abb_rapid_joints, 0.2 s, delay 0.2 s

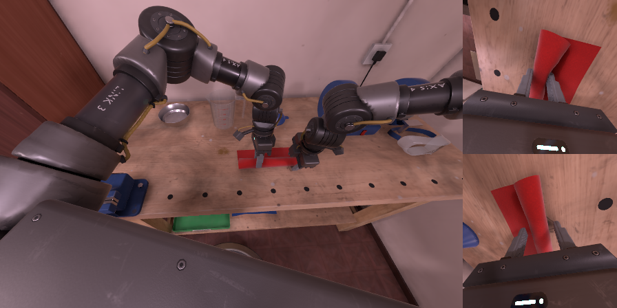R joints 107 19 -117 116 -61 -8 77, 507 -130 909, 24 7 -97, -92 -29 -25, 54. L joints 105 -1 -116 89 -61 28 108, 471 1 908, -22 -5 -97, 93 29 -23, 29. Torso joints 705. Base. Camera 122 19 1393, 59 15 -80, 24 -97 0
T_ROB_R: MoveAbsJ [107.5,19.4,-117.3,116.1,-60.7,-8.4,76.6], vmax, fine, tool0;
T_ROB_R: g_MoveTo 53.5;
T_ROB_L: MoveAbsJ [104.8,-0.9,-115.6,88.6,-61.0,28.1,108.4], vmax, fine, tool0;
T_ROB_L: g_MoveTo 28.6;
Set_torso [705.0];
Set_base [0.0,0.0,0.0];

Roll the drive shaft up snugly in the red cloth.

T_ROB_R: MoveAbsJ [106.2,21.0,-118.2,121.9,-59.3,-20.1,79.7], vmax, fine, tool0;
T_ROB_R: g_MoveTo 42.5;
T_ROB_L: MoveAbsJ [101.5,-1.1,-118.2,77.3,-60.3,44.9,98.6], vmax, fine, tool0;
T_ROB_L: g_MoveTo 18.3;
